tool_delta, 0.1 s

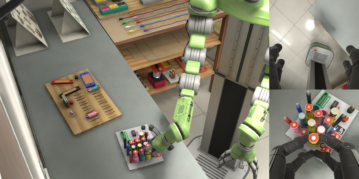R 62 1315 966, -43 85 30, 56 -1 83, 15, tips 18 -16 147, 18 15 147, -18 6 144, -18 -6 144. L 419 1255 819, 0 100 0, -93 0 36, 126, tips 18 74 147, 18 -74 147, -18 -74 147, -18 74 147. Base. Camera 1415, -1 70 72, 100 1 0

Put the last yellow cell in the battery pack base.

R494500509500500500486t500511496i500484494m500494498r500507497 L500500500 B500500500
